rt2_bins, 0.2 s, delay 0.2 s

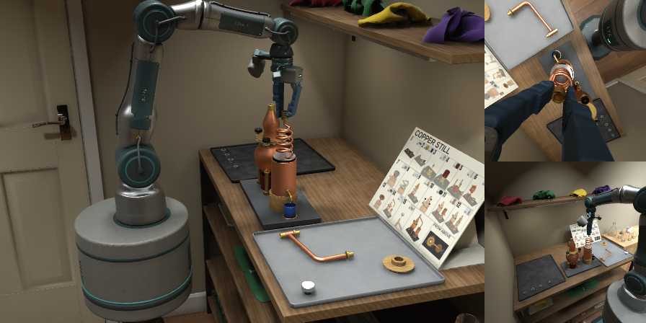R 483 20 340, 0 1 -100, -68 73 1, 20. Base. Camera -52 -1567 825, 23 90 -36, 97 -26 -2

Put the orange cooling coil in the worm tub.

0 128 128 123 128 128 128 221 128 128 128
